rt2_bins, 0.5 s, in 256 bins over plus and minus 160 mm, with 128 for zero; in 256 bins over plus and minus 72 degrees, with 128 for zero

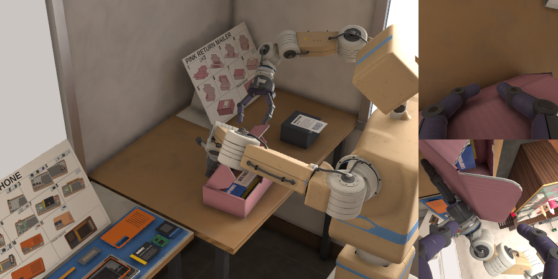R 487 -50 1058, -23 78 -58, -95 -4 31, 76, tips 0 -47 146, 0 46 147. L 572 24 874, 33 -45 -83, -13 -89 44, 21, tips 0 19 146, 0 -18 146. Base. Camera -371 1386 2135, 48 -67 -57, -81 -58 0

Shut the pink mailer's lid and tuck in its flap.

0 142 141 97 127 155 113 101 128 128 128 128 128 128 129 127 127 128 128 132 214 128 128 127 128 128 128 128 128 128
